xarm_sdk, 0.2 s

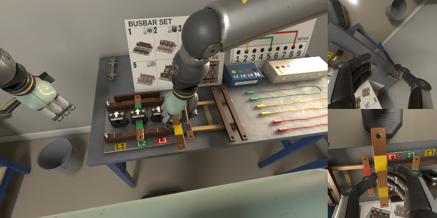R 380 -93 129, 0 6 -100, 2 100 6, 20, tips 0 -20 144, 23 18 146, 0 17 147, -23 17 147. L 477 279 174, 33 4 -94, 72 63 28, 54, tips 0 37 145, 23 -35 147, 0 -35 147, -23 -35 147. Base. Head -9 56. Camera 125 -10 592, 55 -9 -83, -16 -99 0
right.set_servo_cartesian([380.3, -93.0, 128.9, 176.5, 0.0, 178.9])
right.set_gripper_position(132)
right.move_thumb(0.0, -20.1, 144.3)
right.move_index(23.0, 17.5, 146.3)
right.move_middle(0.0, 17.3, 146.5)
right.move_ring(-23.0, 17.1, 147.0)
left.set_servo_cartesian([476.9, 278.9, 173.9, 163.5, 10.3, 128.2])
left.set_gripper_position(362)
left.move_thumb(0.0, 36.7, 145.0)
left.move_index(23.0, -34.7, 146.7)
left.move_middle(0.0, -34.7, 146.7)
left.move_ring(-23.0, -34.7, 146.7)
base.move(0.0, 0.0, 0.0)
head.move(-8.9, 55.9)

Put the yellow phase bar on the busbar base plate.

right.set_servo_cartesian([354.9, -43.4, 132.3, 176.3, -0.2, 179.0])
right.set_gripper_position(32)
right.move_thumb(0.0, -2.8, 137.0)
right.move_index(23.0, 8.5, 143.3)
right.move_middle(0.0, 8.9, 143.7)
right.move_ring(-23.0, 7.1, 143.7)
left.set_servo_cartesian([477.0, 278.8, 174.3, 163.5, 10.3, 128.2])
left.set_gripper_position(367)
left.move_thumb(0.0, 36.6, 145.1)
left.move_index(23.0, -35.1, 146.3)
left.move_middle(0.0, -35.1, 146.3)
left.move_ring(-23.0, -35.1, 146.3)
head.move(-8.8, 55.9)
